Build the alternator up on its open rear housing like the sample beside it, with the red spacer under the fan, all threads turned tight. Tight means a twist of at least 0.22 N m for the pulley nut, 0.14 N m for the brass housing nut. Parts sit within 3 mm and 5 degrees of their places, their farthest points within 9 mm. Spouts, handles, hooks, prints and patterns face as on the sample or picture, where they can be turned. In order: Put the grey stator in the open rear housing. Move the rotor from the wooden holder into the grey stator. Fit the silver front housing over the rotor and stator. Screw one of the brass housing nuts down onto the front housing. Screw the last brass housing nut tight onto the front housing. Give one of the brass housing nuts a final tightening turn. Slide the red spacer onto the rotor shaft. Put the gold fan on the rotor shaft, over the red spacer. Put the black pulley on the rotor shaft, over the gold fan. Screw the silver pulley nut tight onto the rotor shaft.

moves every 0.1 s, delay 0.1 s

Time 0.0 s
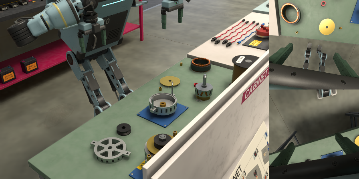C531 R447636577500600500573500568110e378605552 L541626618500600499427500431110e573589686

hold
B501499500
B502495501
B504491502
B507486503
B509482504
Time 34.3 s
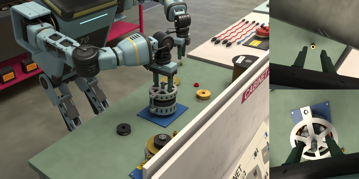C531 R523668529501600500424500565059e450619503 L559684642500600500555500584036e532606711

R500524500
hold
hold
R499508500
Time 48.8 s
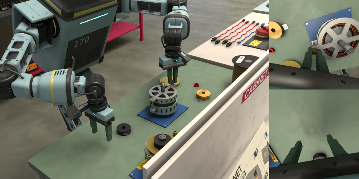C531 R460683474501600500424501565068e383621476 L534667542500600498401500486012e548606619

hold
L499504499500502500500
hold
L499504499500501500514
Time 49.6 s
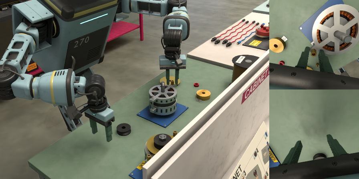C531 R461683474501600500424500565068e383621476 L534668542501600499400501505026e547606619

L500500500500477500500
L500500500500457500500
L500500500500449500500
L500501500500447500500e500499499
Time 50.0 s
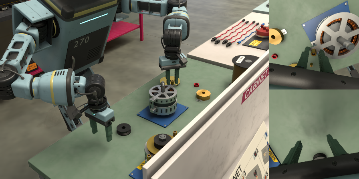C531 R461683474501600500424500565068e383621476 L534668542501600499407501463026e547607619

L500501500499446500500
L501500500499447500500
L501499500500447500500
L500500500500446500500
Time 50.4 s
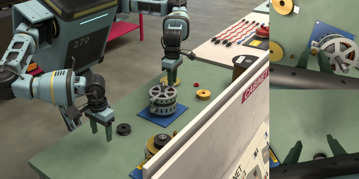C531 R461683474501600500424500565068e383622476 L534668542501600499462499407026e547607619

L499500500499446500500
L500501501499447500500e501498502
L500501501500447501500
L500500500500447501500
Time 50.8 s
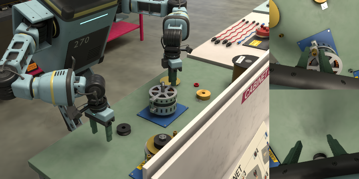C531 R461683474501600500424500565068e383622476 L534668542501600499541498409026e548607619

L500499499500446500500
L500500500500446500500
L500501500499447500500
L500501500500447500500
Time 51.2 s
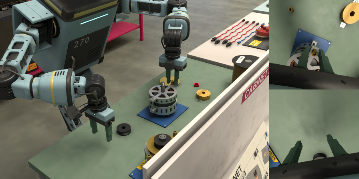C531 R461683474501600500424500565068e383622476 L534668542501600499594499466026e548608619

L500500500500446500500e500498500
L500499500500446500500
L500499500500447500500
L500501500500447500500
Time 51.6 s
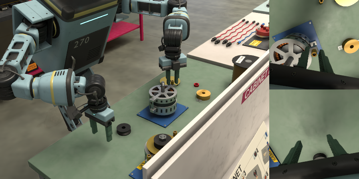C531 R461683474501600500424500565068e383622476 L534667542501600499590500544026e548608619

L500501500500446500500
L500500500500446500500
L500500500500446500500e500498500
L500500500500447500500
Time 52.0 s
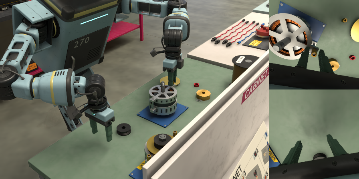C531 R461683474501600500424500565068e383622476 L534668542500600499530501595026e547608619

L500500500500447500500
L500500500500450500500
L500500500500468500500
hold
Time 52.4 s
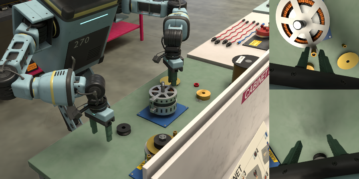C531 R461683474501600500424500565068e383622476 L534668542501600499457501590026e547609619

hold
hold
L500500500500500500474
hold
hold
